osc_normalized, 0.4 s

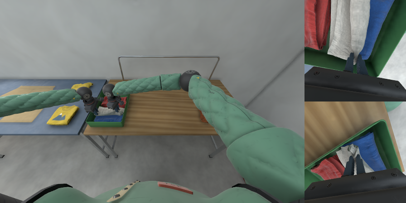R 657 284 88, 0 0 -100, -95 31 0, 8. L 639 448 75, 0 0 -100, -100 -2 0, 11. Base. Head 0 46. Camera 145 8 730, 69 0 -73, 0 -100 1

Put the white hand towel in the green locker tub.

[-0.114, -0.001, -0.130, -0.002, 0.005, 0.047, 0.90, -0.116, 0.002, -0.103, 0.000, 0.000, 0.000, 0.86, 0.000, 0.000, 0.000, 0.000, 0.000]
